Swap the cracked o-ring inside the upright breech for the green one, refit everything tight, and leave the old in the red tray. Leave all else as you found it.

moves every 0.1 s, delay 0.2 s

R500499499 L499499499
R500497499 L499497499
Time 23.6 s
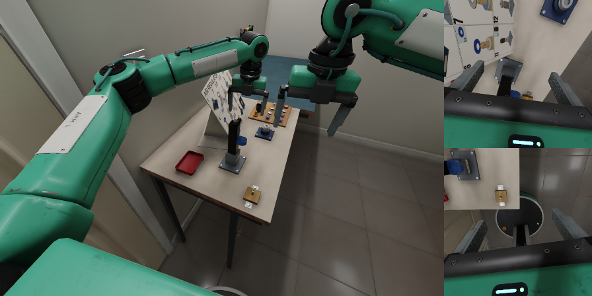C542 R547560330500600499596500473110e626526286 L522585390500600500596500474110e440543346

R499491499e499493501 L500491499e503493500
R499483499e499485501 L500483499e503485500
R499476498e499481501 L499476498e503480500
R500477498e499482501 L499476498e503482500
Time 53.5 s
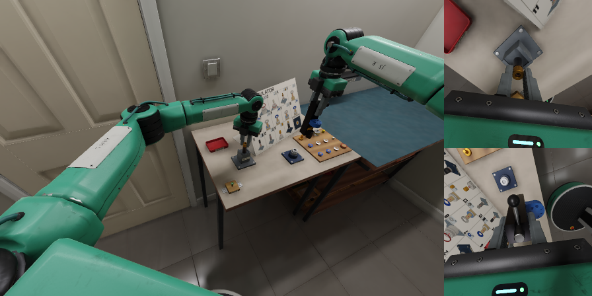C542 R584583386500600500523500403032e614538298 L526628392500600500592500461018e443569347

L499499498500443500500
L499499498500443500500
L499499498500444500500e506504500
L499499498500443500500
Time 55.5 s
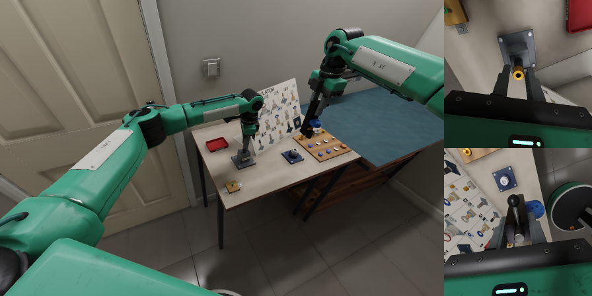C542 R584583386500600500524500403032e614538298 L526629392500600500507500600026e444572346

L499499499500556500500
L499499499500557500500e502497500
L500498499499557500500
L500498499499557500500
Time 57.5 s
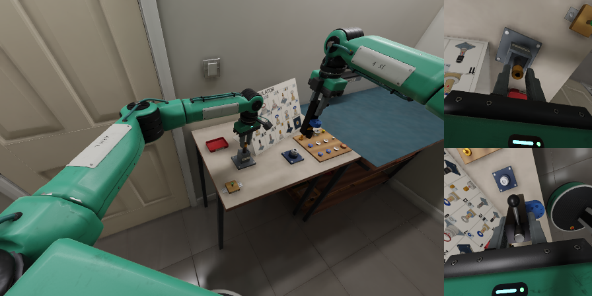C542 R584583386500600500524500403032e614538298 L526628392500600500407500463026e443567347

L499499499500557500500e504499500
L499499498499556500500
L499498499500545500500
L500498499500533500484
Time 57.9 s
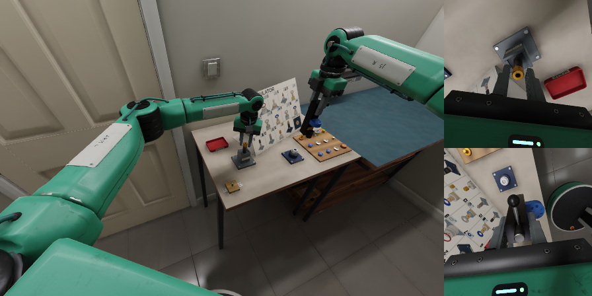C542 R584583386500600500524500403032e614538298 L526628392500600500407500537026e443567347

L500499499500517500500
hold
L499499498
L499499498500498500500
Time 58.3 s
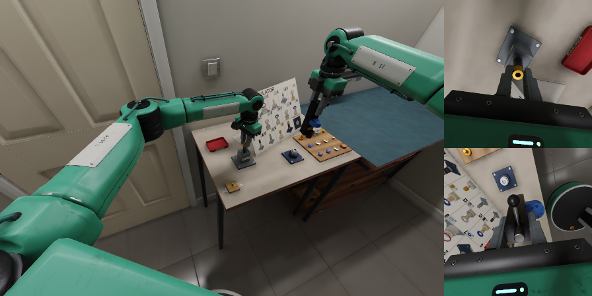C542 R584583386500600500524500403032e614538298 L526628392500600500437500578019e444567347

L499499498500488500500e504499500
L499498498500475499500
L499498498500460499500
L499497498500449500500e504500500
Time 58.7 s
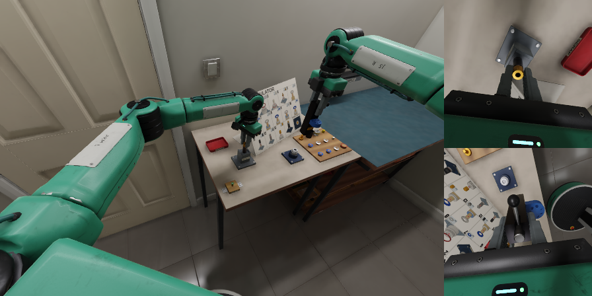C542 R584583386500600500524500403032e614538298 L526628392500600500428500569018e443566347

L499496498500444500500
L499496498500443500500
L499496498500443500500e505501500
L499496499501442500500e505500500
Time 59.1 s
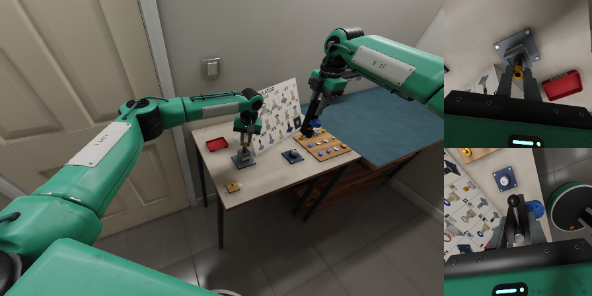C542 R584583386500600500524500403032e614538298 L526628391500600500400500510018e443566347

L499496499501442500500e505502500
L499496499500443500500e503502499
L499496499500443500500e503501499
L499496498501443500500e504501500
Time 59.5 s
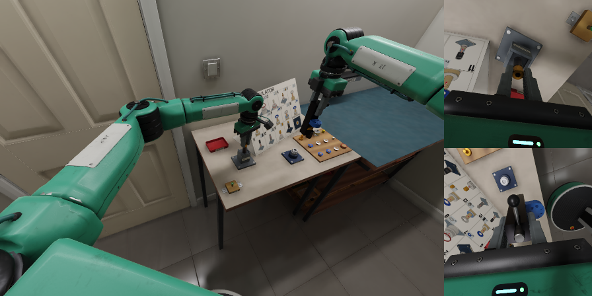C542 R584583386500600500524500403032e614538298 L526628391500600500428500430018e443567347

L499496498501442500500e504501500
L498496498500443500500
L498496498500443500500
L498496498500442500500e505502500
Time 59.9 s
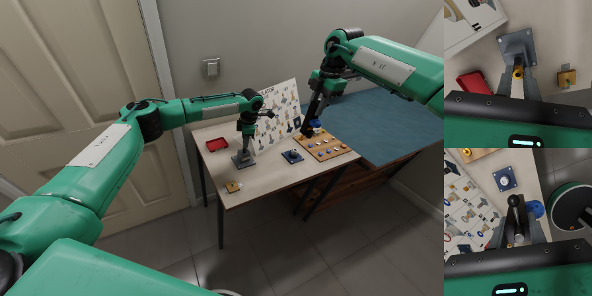C542 R584583386500600500524500403032e614538298 L526628391500600500518500402018e443568346

L499496498500442500500e506500500
L499496498500444500500e506502500
L499496498500443500500e506503500
L499496498500443500500e503503499
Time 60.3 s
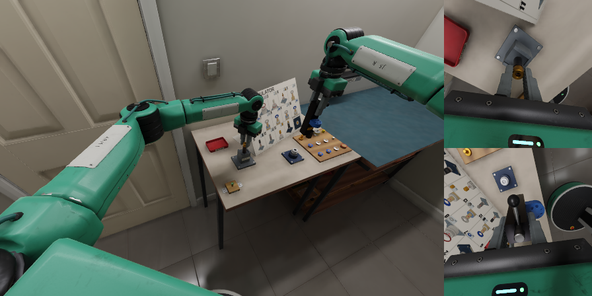C542 R584583386500600500524500403032e614538298 L526628391500600500581500441018e443568346

L499496498501442500500e505502500
L499496498501442500500e505502500
L499496498500443500500e504504499
L499496498500443500500e504504499
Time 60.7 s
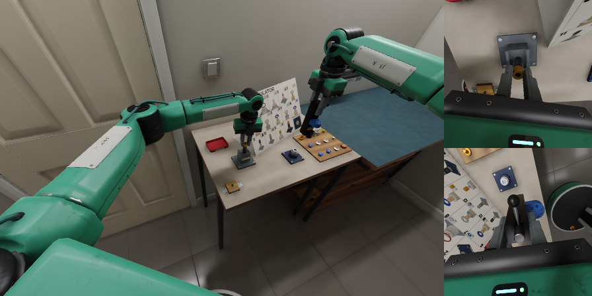C542 R584583386500600500524500403032e614538298 L526628391500600500597500524018e443569346

L499496498500443500500e505501500
L499496498500445500500
L499496498501454500500
L499496498501468500500
